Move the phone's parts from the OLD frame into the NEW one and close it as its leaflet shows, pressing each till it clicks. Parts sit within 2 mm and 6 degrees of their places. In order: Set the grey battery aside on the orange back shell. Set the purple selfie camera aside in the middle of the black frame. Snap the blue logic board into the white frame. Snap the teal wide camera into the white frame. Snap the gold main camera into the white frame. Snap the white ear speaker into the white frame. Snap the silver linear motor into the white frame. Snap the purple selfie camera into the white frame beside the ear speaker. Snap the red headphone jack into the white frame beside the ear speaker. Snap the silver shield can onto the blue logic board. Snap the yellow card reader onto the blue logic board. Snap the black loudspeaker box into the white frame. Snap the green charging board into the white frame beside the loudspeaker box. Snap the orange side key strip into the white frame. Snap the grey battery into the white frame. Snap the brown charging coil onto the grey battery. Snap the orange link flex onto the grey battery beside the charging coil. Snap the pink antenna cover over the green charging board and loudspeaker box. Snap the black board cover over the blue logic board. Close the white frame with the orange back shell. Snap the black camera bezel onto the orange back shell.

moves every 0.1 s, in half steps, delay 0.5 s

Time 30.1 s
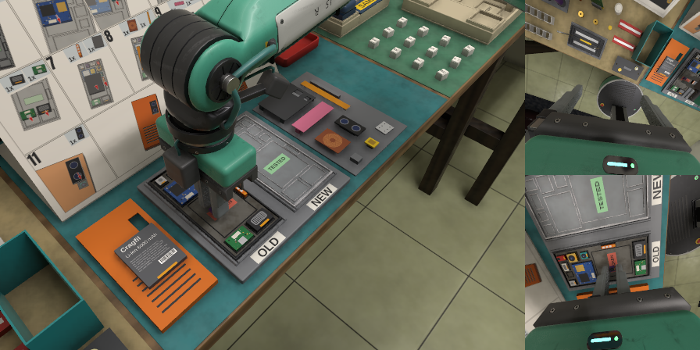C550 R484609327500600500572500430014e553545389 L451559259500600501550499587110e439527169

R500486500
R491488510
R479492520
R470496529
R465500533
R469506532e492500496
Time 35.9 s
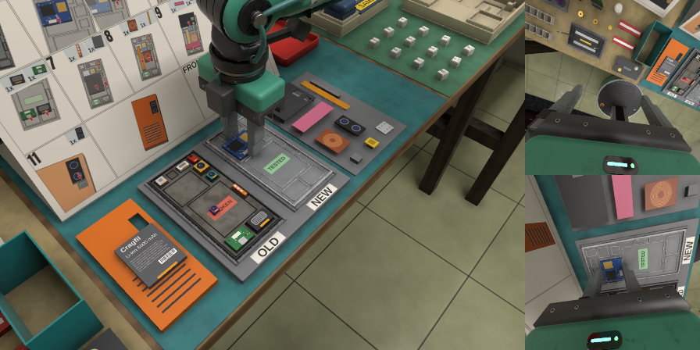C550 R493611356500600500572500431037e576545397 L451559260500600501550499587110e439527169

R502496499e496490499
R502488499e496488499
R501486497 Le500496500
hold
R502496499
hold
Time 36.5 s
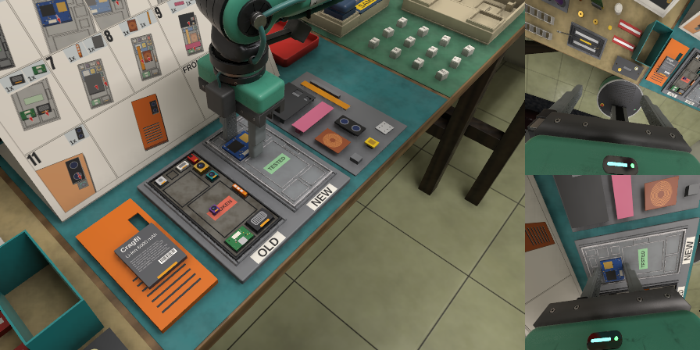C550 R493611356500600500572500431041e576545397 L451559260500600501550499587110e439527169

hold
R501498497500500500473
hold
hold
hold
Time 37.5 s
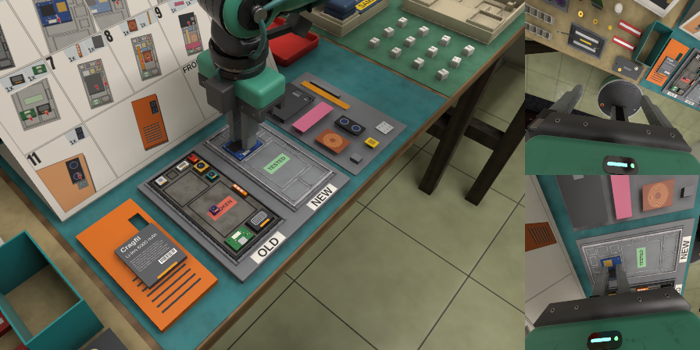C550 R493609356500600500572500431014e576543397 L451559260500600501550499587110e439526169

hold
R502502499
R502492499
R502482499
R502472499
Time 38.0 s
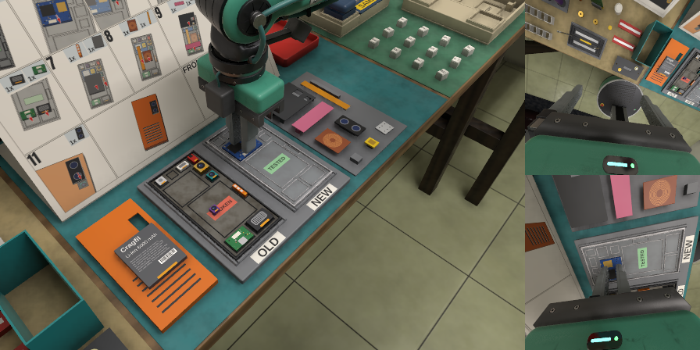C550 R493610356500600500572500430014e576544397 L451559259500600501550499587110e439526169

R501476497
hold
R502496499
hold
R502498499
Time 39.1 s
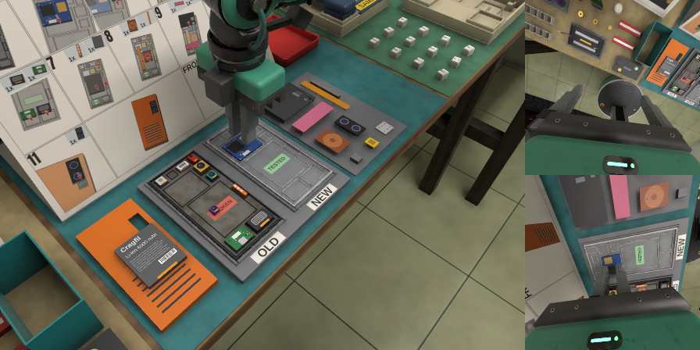C550 R493606356500600500572500431014e576542397 L451559260500600501550499587110e439526169

R485498474498426501497
R485498474500422500500
R485500474501422502500e470498491
R485500475501424502500e471496489
R488500477500430500500e474502492
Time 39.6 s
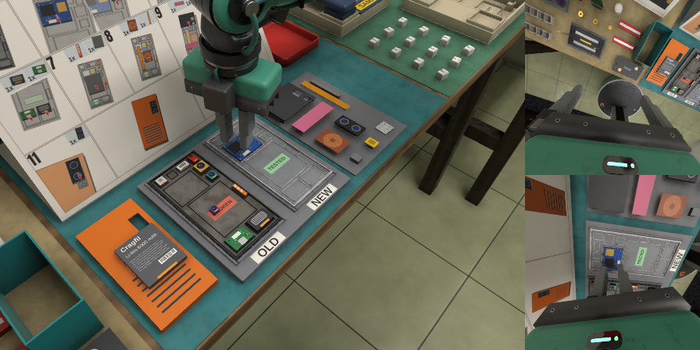C550 R490606352500600500595500468019e571543396 L451559260500600501550499587110e439526169

R488502479500436500500e476504491
R489502480498444501500e478502493
R492502484500454500500
R496502489500470500500
R498504494
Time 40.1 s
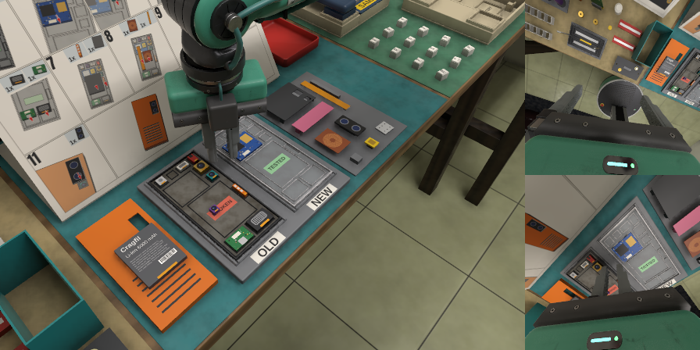C550 R486606346500600500595500532016e565542394 L451559259500600501550499587110e439526169

R501504497
R502502499500500500500
hold
hold
hold
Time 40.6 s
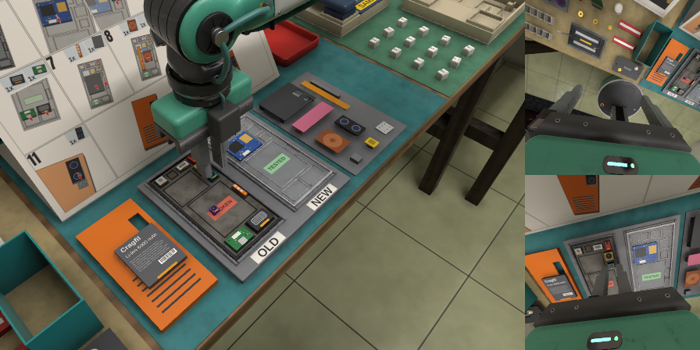C550 R483607341500600500570500571016e560543393 L451559259500600501550499587110e439526169

hold
R502504499
R502510499
R502512499
R502510499
R502506499501498502500
R502504499
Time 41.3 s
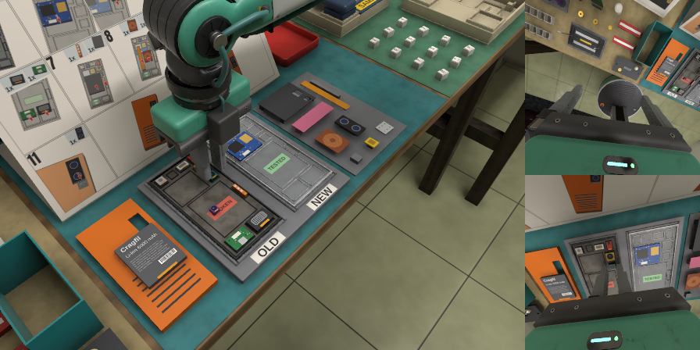C550 R483608341500600500569500572016e560544392 L451559259500600501550499587110e439526169

hold
hold
hold
R502500499500500500497
hold
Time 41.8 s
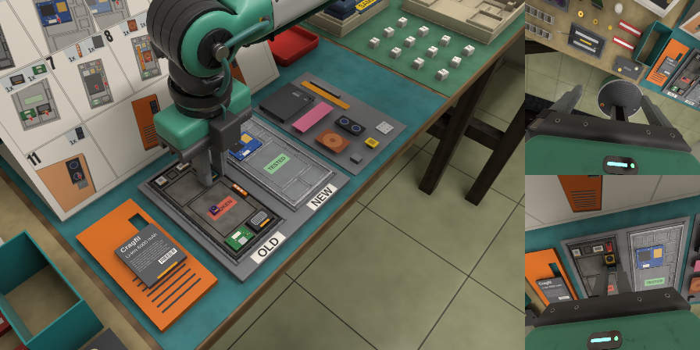C550 R483611341500600500569500573016e560545392 L451559259500600501550499587110e439526169

R500500500500500500497
hold
R500500500500500500497
hold
R502498499
R502494499
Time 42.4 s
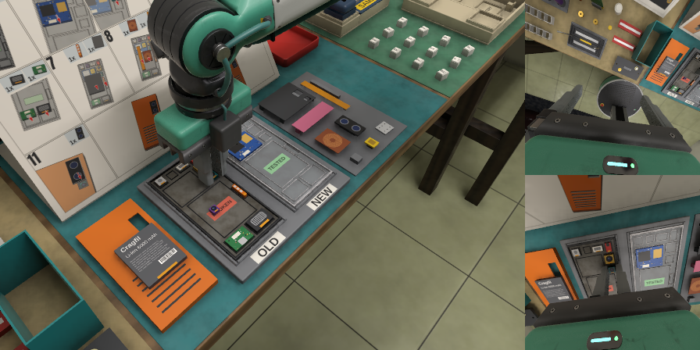C550 R483611341500600500569500573012e560545393 L451559259500600501550499587110e439526169

R502488499
R502482499
R512482511
R531488529
R554492551
R568494568
R568496568e591496524
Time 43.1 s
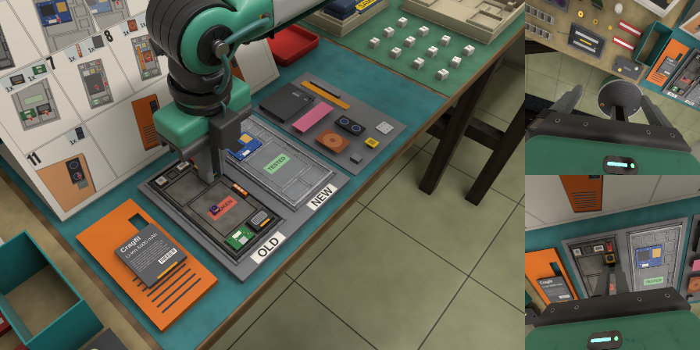C550 R483609341500600500569500573011e560544393 L451559260500600501550499587110e439526169

R560502558500502500500e577498516
R542504541e554500509
R519504519
R505502502
R501502497
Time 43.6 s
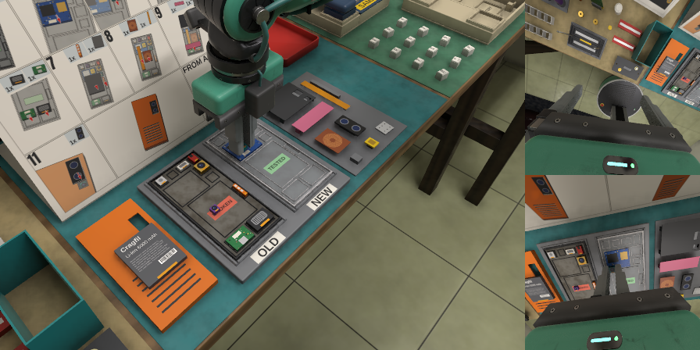C550 R495607353500600500569500573011e574543397 L451559260500600501550499587110e439526169

hold
hold
hold
hold
R497502499
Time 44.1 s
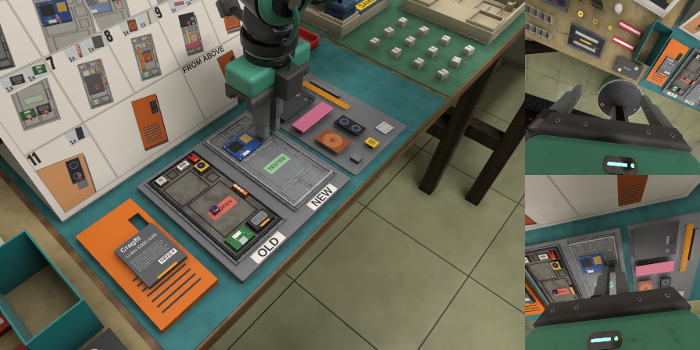C550 R502608361500600500569500572011e586543399 L451559260500600501550499587110e439526169

R496506499
R497508499
R502506499501498502500
R502504499
R501502497500500500500
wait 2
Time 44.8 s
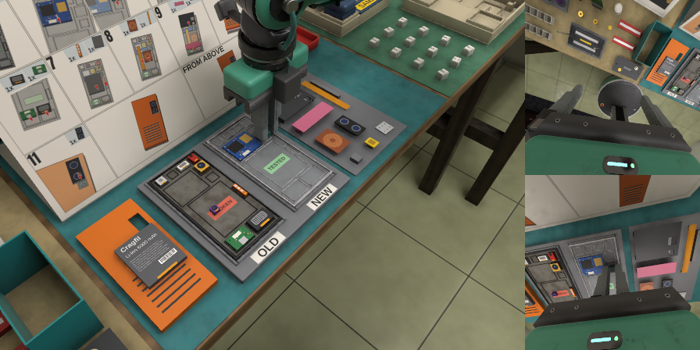C550 R501610361500600500569500572011e585544399 L451559260500600501550499587110e439526169

R502498499
hold
R502498499500500500504
hold
hold
R501490497
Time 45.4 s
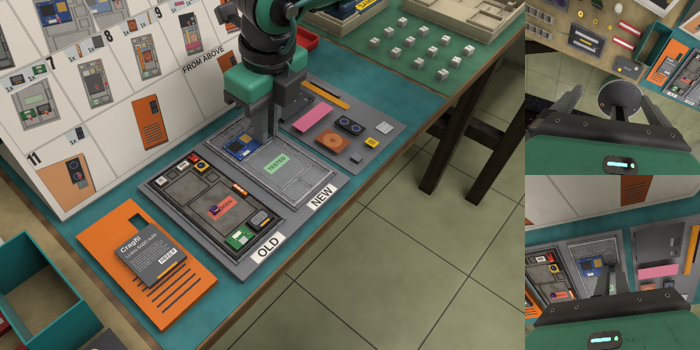C550 R501610361500600500569500572011e586544399 L451559260500600501550499587110e439526169

R501484497
R500486500
hold
R502498499
hold
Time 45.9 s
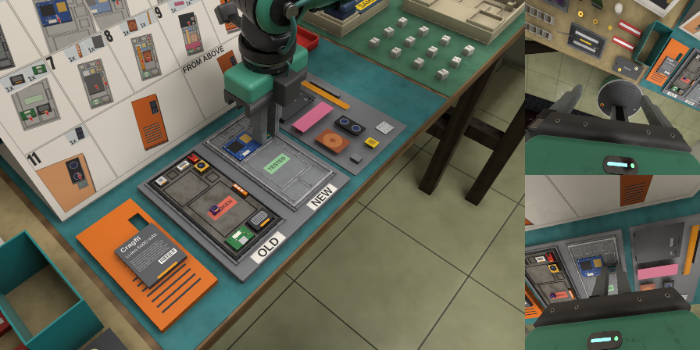C550 R501610361500600500569500572015e586544399 L451559260500600501550499587110e439526169

hold
hold
R501500497500500500485
hold
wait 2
R502500499
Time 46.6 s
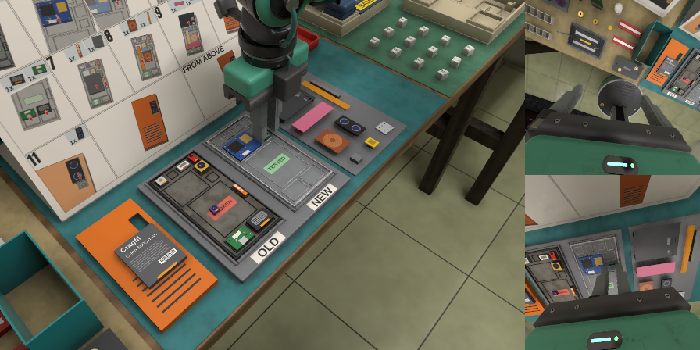C550 R501608361500600500569500572015e586543399 L451559260500600501550499587110e439526169

R500504500
R500508500
R501508497
R501506497
hold
R501500497
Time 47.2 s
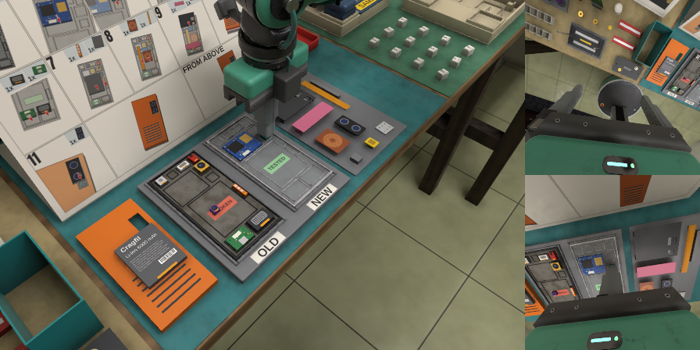C550 R501609361500600500569500572000e586544399 L451559260500600501550499587110e439526169

R501492497
R501482497
R502472499
R504476499
hold
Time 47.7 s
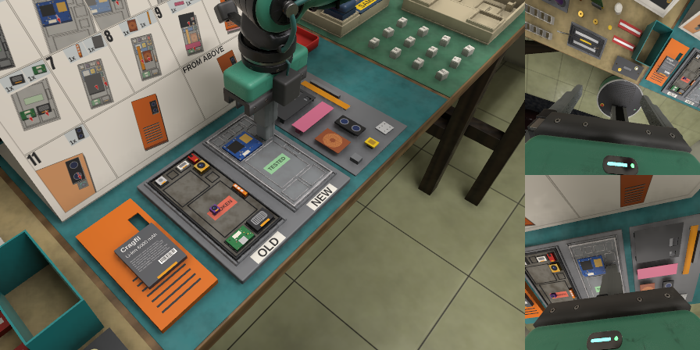C550 R501610361499600500569500572000e586544399 L451559259500600501550499587110e439526169

hold
hold
hold
hold
R499498498
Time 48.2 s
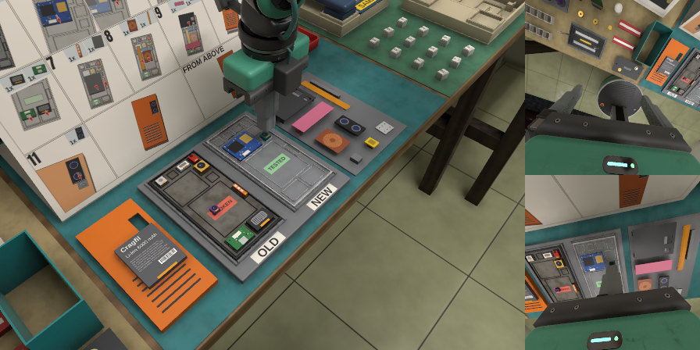C550 R501606361500600500569500572000e586543399 L451559259500600501550499587110e439526169

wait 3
R476498481500500500520
R449498463
R427500447e407498483
R419502443e400498475
R426502445e409498470
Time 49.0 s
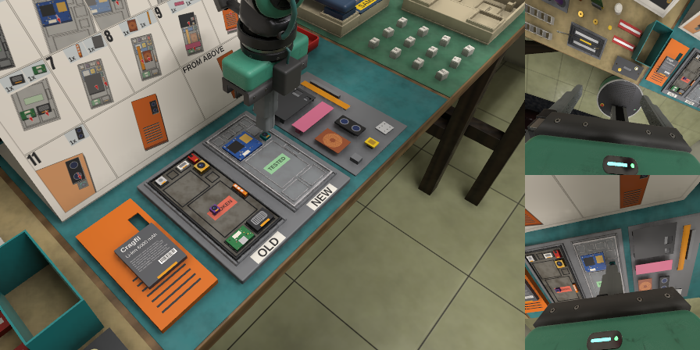C550 R501606361500600500569500572000e586543399 L451559260500600501550499587110e439526169

R443504456
R466504476
R489504491
R502502499
hold
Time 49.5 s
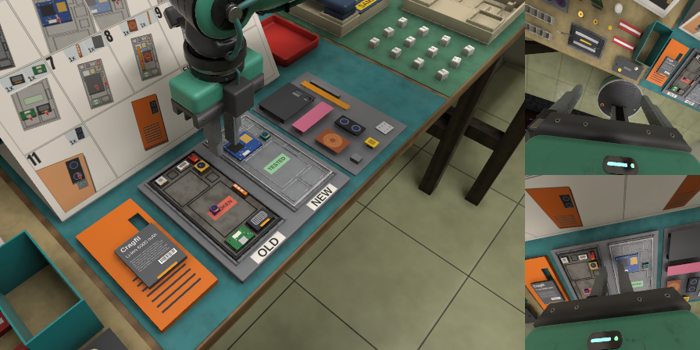C550 R483606348500600500569500572020e564542394 L450559259500600501550499587110e439526169

hold
hold
hold
hold
R504506501
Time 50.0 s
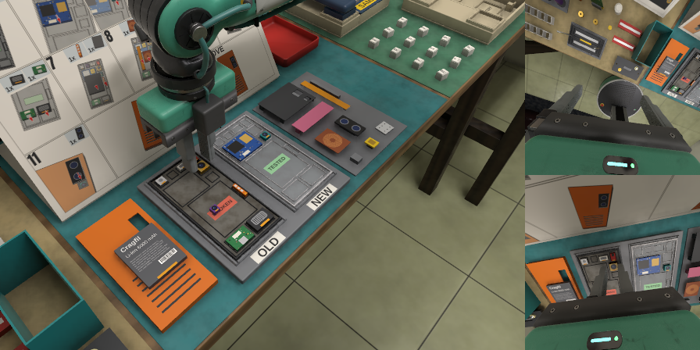C550 R478607345500600500569500572020e558543392 L451559260500600501550499587110e439526169

R505512502
R504512501
R502510499
R502508499
R502504499
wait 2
R502502499500500500497
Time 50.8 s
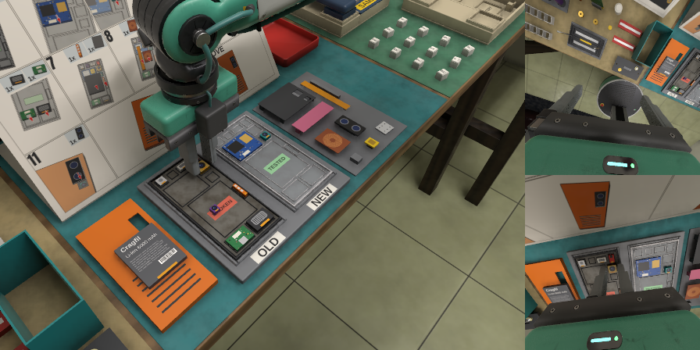C550 R479610345500600500569500572020e559544392 L451559259500600501550499587110e439526169

hold
hold
R502502499500500500497
hold
R502502499500500500497
hold
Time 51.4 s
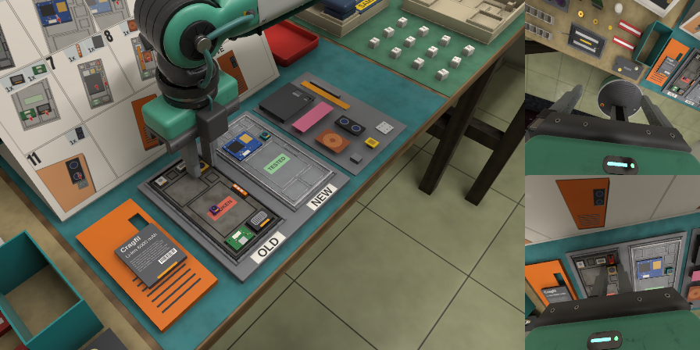C550 R479611345500600500569500572018e559545392 L451559259500600501550499587110e439526169

hold
R502498499
R502494499
R502488499
R502482499
R512484511
R532488531
R552490552
R567494566
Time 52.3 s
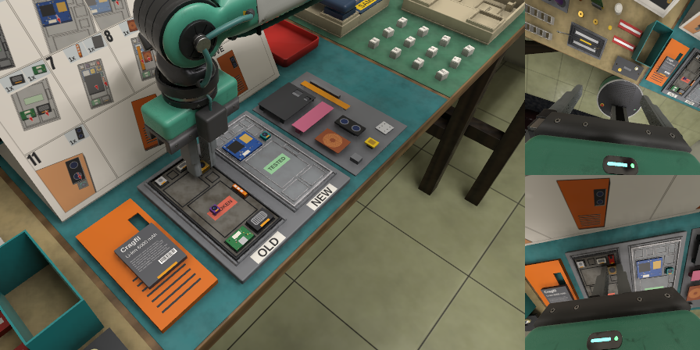C550 R479610345500600500569500572015e559544392 L450559260500600501550499587110e439526169

R568498568
R561500559
R542502541
R519506517
hold
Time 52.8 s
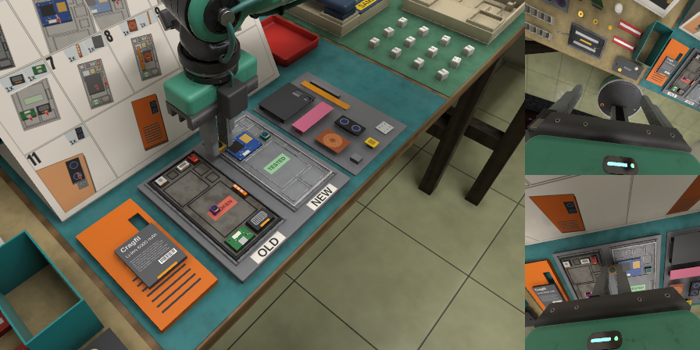C550 R487607353500600500569500572015e567543395 L451559259500600501550499587110e439526169

hold
hold
hold
hold
hold
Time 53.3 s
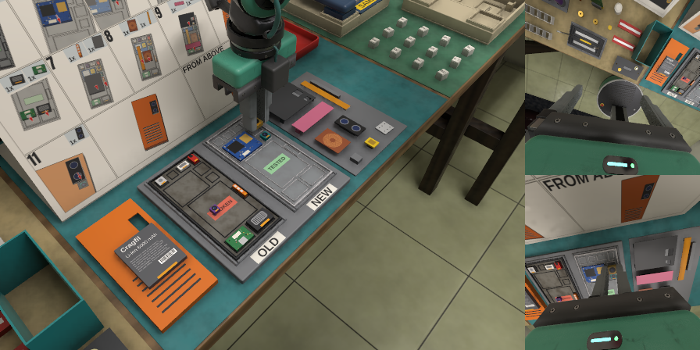C550 R498608365500600500569500572015e584544399 L451559260500600501550499587110e439526169

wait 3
R501504497500502500500
R499510498
R500510500e494496500
R500506500e493496498
hold
R501502497
hold
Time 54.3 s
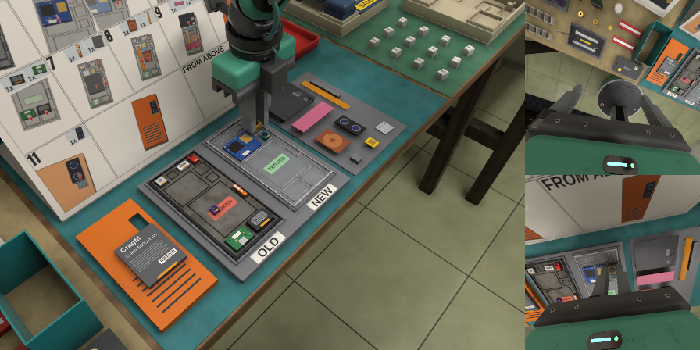C550 R497609364500600500570500572015e583544399 L451559260500600501550499587110e439526169

hold
hold
R502498499500500500504
hold
R502494499
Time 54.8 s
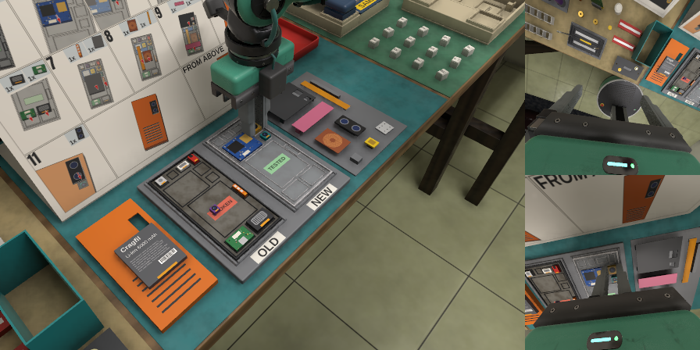C550 R497610364500600500570500572015e583544399 L451559260500600501550499587110e439526169

R501486497
R501484497
hold
hold
hold
R502498499500500500481
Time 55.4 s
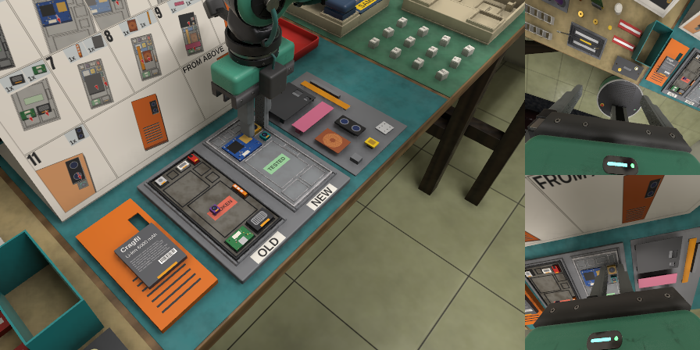C550 R497610365500600500570500572019e583544399 L451559260500600501550499587110e439526169

hold
hold
hold
R500500500
R500506500
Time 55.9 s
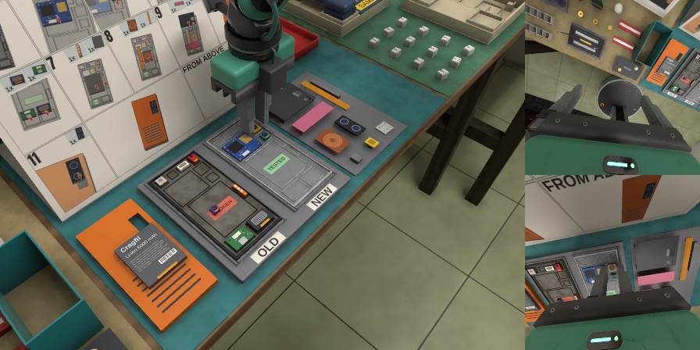C550 R497608364500600500570500572019e583543399 L451559260500600501550499587110e439526169

R499508498
R501508497
R502506499
hold
R502500499
R502494499
